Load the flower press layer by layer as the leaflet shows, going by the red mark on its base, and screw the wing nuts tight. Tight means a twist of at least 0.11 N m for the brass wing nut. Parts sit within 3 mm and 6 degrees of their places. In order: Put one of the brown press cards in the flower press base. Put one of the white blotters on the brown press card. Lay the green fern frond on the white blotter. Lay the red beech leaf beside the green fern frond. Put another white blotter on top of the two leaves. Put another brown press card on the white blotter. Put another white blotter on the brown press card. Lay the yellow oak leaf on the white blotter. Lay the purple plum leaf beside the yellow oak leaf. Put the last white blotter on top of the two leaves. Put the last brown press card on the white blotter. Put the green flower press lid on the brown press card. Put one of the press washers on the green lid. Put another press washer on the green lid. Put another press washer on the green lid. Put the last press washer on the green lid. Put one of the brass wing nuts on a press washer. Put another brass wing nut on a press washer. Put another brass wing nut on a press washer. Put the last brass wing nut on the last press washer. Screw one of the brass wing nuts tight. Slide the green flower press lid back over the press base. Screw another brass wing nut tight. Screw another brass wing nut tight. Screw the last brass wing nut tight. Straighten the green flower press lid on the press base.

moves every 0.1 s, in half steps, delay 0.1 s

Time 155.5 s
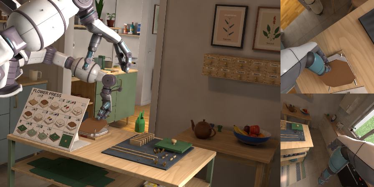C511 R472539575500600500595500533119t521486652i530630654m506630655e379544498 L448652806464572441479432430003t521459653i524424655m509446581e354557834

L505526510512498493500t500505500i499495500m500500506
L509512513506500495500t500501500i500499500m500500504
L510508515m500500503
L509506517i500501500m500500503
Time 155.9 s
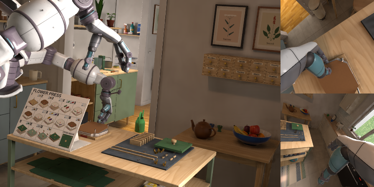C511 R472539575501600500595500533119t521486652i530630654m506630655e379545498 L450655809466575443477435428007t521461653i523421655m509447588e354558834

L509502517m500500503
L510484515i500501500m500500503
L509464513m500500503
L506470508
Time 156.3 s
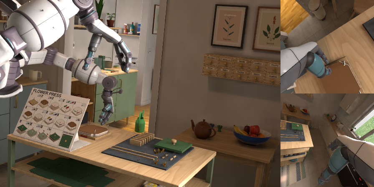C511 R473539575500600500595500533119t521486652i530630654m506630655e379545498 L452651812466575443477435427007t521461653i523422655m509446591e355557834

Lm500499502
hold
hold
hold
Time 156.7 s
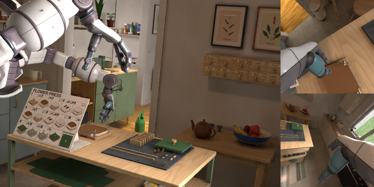C511 R473539575500600500595500533119t521486652i530630654m506630655e379545498 L452651812466575444477435427007t521461653i523422655m509446593e355557834

Lt500506501i500492502m499500505
Lt500521503i502476503m499498523
Lt500535502i505462501m498473550
Lt500545498i505463499m498433555
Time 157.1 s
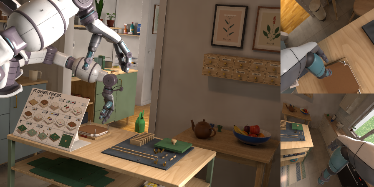C511 R472539575501600500595500533119t521486652i530630654m506630655e379545498 L452651812466575444477435427051t521486656i526393658m507435630e355557834

Li507474497m501434537
Lt500520496i506485497
Li505492498m503478500
hold
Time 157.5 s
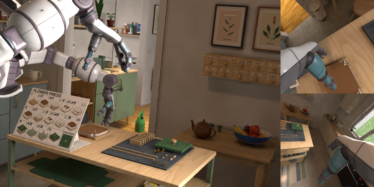C511 R473539575500600500595500533119t521486652i530630654m506630655e379545498 L452651812466575443477435427119t521513652i533371654m509374655e355557834

hold
hold
hold
L540494476507508496500t500493501i500502500m500503500e536490490
L581490451513518491500t500489501i500506501m500507500e573488478
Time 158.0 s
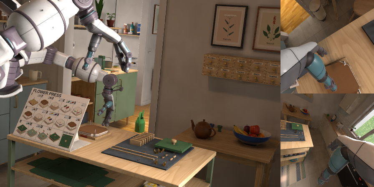C511 R472539575501600500595500533119t521486652i530630654m506630655e379545498 L455651811466577445475437427119t521512652i534371654m509370654e357556833

L602486438516524488500t500487501i500508500m500510500e588488472
L598490437514524487500t500488500i500510500m500511500e584492470
L595488438514524487500t500489500i500510500m500511500e580494467
L594486442512524487500t500489500i500510500m500511500e580494463
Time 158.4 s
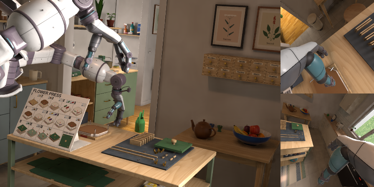C511 R473539575500600500595500533119t521486652i530630654m506630655e379545498 L474649800464584459459446426096t521498653i534382654m509381654e376554826

L594486444513524485500t500489500i500511500m500511500e576494460
L592490442513522485500t500489500i500511500m500511500e573496459
L595490440511522484500t500489500i500511500m500511500e571496458
L595492440511524484500t500490500i500511500m500511500e567498455
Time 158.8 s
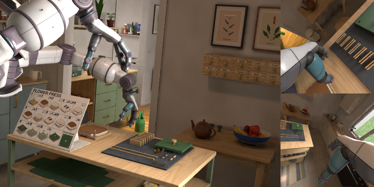C511 R472539575501600500595500533119t521486652i530630654m506630655e379544498 L495646788466590473442457431069t521485653i534395654m509395654e393553817

L592490442509524484500t500491500i500511500m500511500e564500454
L592486444509522482500t500493500i500511500m500511500e560498453
L589492445509522482500t500497500i500503500m500502500e558504452
L592492444508524481500t500503500m500500501e556506452
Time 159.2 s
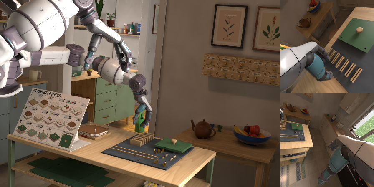C511 R472539575500600500595500533119t521486652i530630654m506630655e379544498 L518644775474596486424471441045t521474653i534409655m509409654e407553807

L594490444508524481500t500501500i500502500m500502500e553506449
L592490444506524481500t500497500i500503500m500503500e551508448
L592490444506522481500t501486498i499508499m500507498e547510447
L589496445505522483500t500498500i500501500m500501500e547516445
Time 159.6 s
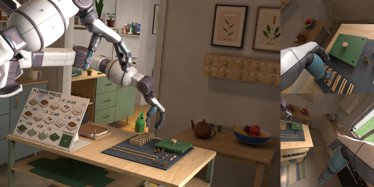C511 R473539575501600500595500533119t521486652i530630654m506630655e379544498 L536641765483598494413482453044t521474653i534410655m509410655e419555795

L587498446503522482500t500495499i500503499m500503499e544518444
L584502450503522482500t500506501i501498501m500498501e539520447
L573510459503520482500e531524453
L556528466502516486500t500504501e524532461
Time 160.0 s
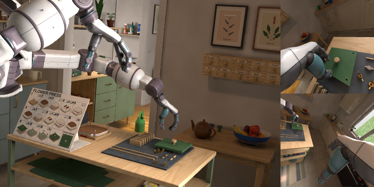C511 R473539575500600500595500533119t521486652i530630654m506630655e379545498 L555641754494600499406494468038t522470653i534412654m509412654e428560783

L534534483499510489500e514528475
L512542493500504494500
L502530501
hold
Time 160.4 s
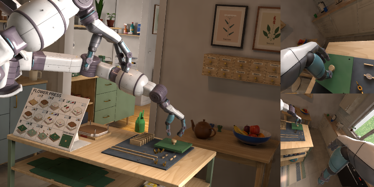C511 R473539575500600500595500533119t521486652i530630654m506630655e379544498 L562649751499600500403499474042t521473653i534411655m509411655e431565778

hold
hold
hold
hold
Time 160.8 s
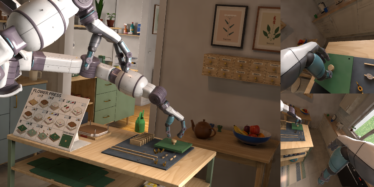C511 R473539575500600500595500533119t521486652i530630654m506630655e379544498 L562649751500600500404500474042t521473653i534411655m509411655e430565779

hold
L502520501
L502536499
L501542496
L502528499
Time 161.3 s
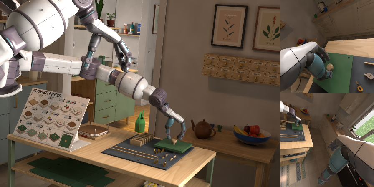C511 R473539575500600500595500533119t521486652i530630654m506630655e379544498 L562655750500600500403500474042t521473653i534411655m509411655e431569777

L501516502
hold
hold
hold
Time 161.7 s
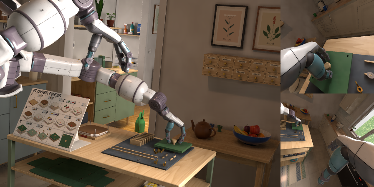C511 R473539575501600500595500533119t521486652i530630654m506630655e379544498 L562657751500600500404500474042t521473653i534411655m509411655e431570776

Lt500497500i500503500m500502500
Lt500494500i500507500m500505500
L500500500t500494500m500505500
Lt500495500i500507500m500505500
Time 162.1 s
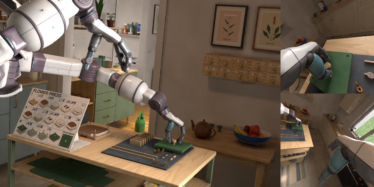C511 R473539575500600500595500533119t521486652i530630654m506630655e379544498 L562657751500600500404500474031t522468653i534417655m509415655e431570776

Lt500495500i500507500m500505500
Li500507500m500505500
Lt500501500i500507500m500505500
Li499502500m500505500
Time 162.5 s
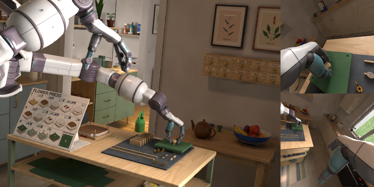C511 R473539575501600500595500533119t521486652i530630654m506630655e379544498 L562657751500600500404500474024t522468654i534424656m509422655e431570776

Li499501499m500505500
Lm500505500
Lt500493499i500506499m500502499
Lt501483496i499510498m499505497
Lt502478494i498512497m499508496
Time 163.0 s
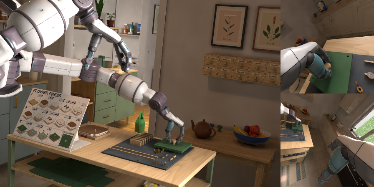C511 R473539575500600500595500533119t521486652i530630654m506630655e379544498 L562657751500600500404500474022t522467654i534425655m509424655e431570776

hold
Lt502479494i498512496m500508497
Lt502479494i498513496
Lt502478494m500508497
L498496499
L491476503t502475492i497514495m500510496
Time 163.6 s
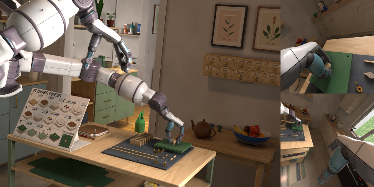C511 R473539575500600500595500533119t521486652i530630654m506630655e379544498 L562657751500600500404500474020t521465653i534426655m509425654e431570777

L478456510t503473491i497515494e483464537
L452446521t503472491i497516494m499512495e465452563
L424452530e447456582
L410462538e434464591
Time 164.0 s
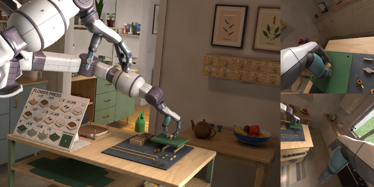C511 R473539575500600500595500533119t521486652i530630654m506630655e379544498 L552648755500600500404501474019t521465653i534426655m509425654e424561789

L405474539e429470585
L405484539498502501500e426476580
L407482539e424478574
L403488538e421484569
